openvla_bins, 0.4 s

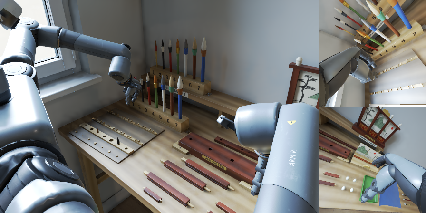R 260 164 597, 5 87 49, 87 -28 41, 96, tips 17 -13 122, 29 106 123, 6 107 125, -18 107 121. L -129 -28 1162, -22 78 59, -43 47 -77, 13, tips 17 -32 124, 25 -61 124, 6 -61 125, -13 -40 67. Base. Camera 711, -5 -87 -49

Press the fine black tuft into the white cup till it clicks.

128 128 128 128 128 128 255 128 128 128 128 128 128 128 128 128 128 128 128 104 196 100 128 125 130 35 128 128 128 128 128 128 128 128 128 128 128 128 128 128 128
